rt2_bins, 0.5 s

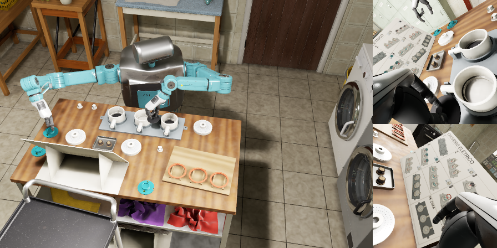R 530 -521 152, 0 0 -100, 90 43 0, 34, tips 15 13 124, 15 80 125, 7 44 74. L 468 -10 105, 0 0 -100, -47 88 0, 4, tips 15 -33 124, 16 -58 125, 7 -45 63. Base. Camera 1805 5 1418, -69 9 -72, 10 99 2

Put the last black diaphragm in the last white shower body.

0 128 128 128 128 128 128 166 128 128 128 128 128 128 128 128 128 88 87 121 128 128 125 255 128 128 128 128 128 128 128 128 128 128 128 128
